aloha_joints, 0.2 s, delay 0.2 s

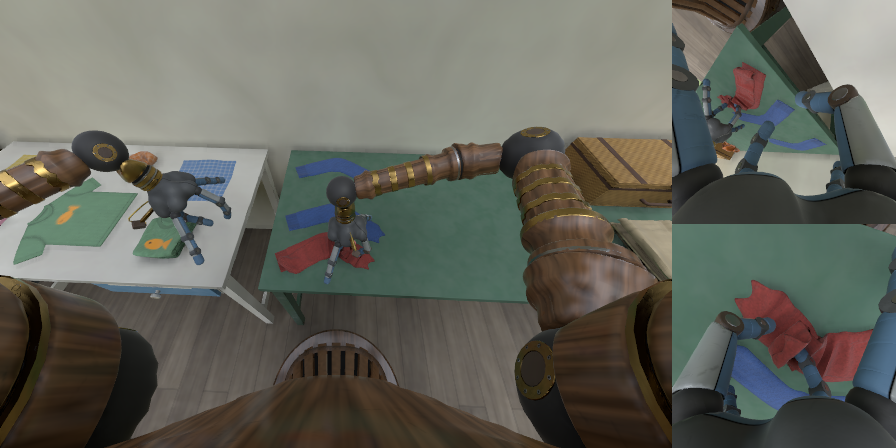R joints 27 84 -112 119 79 -81 36, 478 -48 828, -8 -13 -99, 53 84 -15, 40, tips 0 -30 179, 146 0 157, 0 30 179, -146 0 157. L joints 90 88 -95 125 106 -71 -54, 497 368 988, 4 -43 -90, -8 90 -43, 51, tips 0 35 179, 146 0 157, 0 -35 179, -146 0 158. Torso joints 314. Base. Head 0 56. Camera 107 3 1546, 55 0 -83, 1 -100 0
[1.574, 1.536, -1.663, 2.177, 1.846, -1.235, -0.946, 0.26, 0.000, 0.035, 0.179, 0.146, 0.000, 0.157, 0.000, -0.035, 0.179, -0.146, 0.000, 0.158, 0.474, 1.472, -1.947, 2.078, 1.381, -1.420, 0.634, 0.20, 0.000, -0.030, 0.179, 0.146, 0.000, 0.157, 0.000, 0.030, 0.179, -0.146, 0.000, 0.157, 0.314, 0.000, 0.000, 0.000, 0.005, 0.979]

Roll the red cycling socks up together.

[1.574, 1.536, -1.663, 2.176, 1.846, -1.235, -0.947, 0.26, 0.000, 0.036, 0.179, 0.146, 0.000, 0.158, 0.000, -0.035, 0.178, -0.146, 0.000, 0.158, 0.569, 1.453, -1.972, 2.168, 1.239, -1.314, 0.664, 0.21, 0.000, -0.030, 0.179, 0.146, 0.000, 0.157, 0.000, 0.029, 0.179, -0.146, 0.000, 0.157, 0.314, 0.000, 0.000, 0.000, 0.005, 0.979]
